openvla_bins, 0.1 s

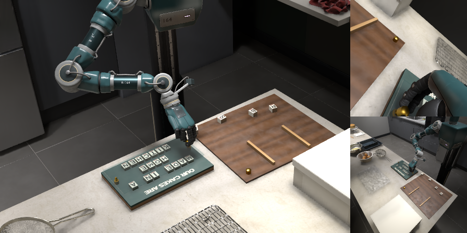R 43 85 1988, 8 82 56, 55 43 -72, 9, tips 14 33 124, 24 58 126, 6 56 125, -10 43 56, -22 42 51. Base. Camera 1268, -7 -82 -57

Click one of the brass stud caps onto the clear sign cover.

128 128 128 128 128 128 0 129 130 126 127 127 127 128 127 127 128 128 128 128 128 128 128 128 128
